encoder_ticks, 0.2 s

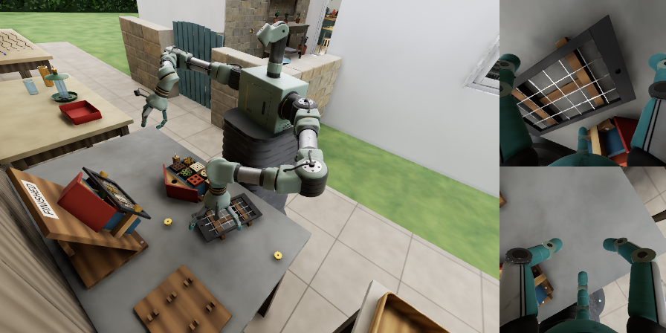R joints 102 61 -99 127 -142 99 1, 497 -308 173, 46 -10 -88, -73 -61 -31, 70, tips 0 -43 147, 37 22 147, -37 22 147. L joints 84 48 -96 105 -126 96 22, 487 253 37, 1 0 -100, 99 -11 1, 142, tips 0 100 135, 84 -49 137, -84 -49 137. Torso joints 348. Base. Camera 797 693 738, -56 -54 -63, -76 64 11
3214,2744,919,3489,432,3170,2056,70,0,-43,147,37,22,147,-37,22,147,3009,2593,951,3238,609,3144,2302,142,0,100,135,84,-49,137,-84,-49,137,348,0,0,2048

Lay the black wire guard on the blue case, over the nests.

3213,2749,921,3494,430,3166,2059,71,0,-43,147,38,22,147,-37,22,147,2986,2587,950,3221,606,3125,2304,142,0,96,139,80,-47,141,-79,-46,141,348,0,0,2048
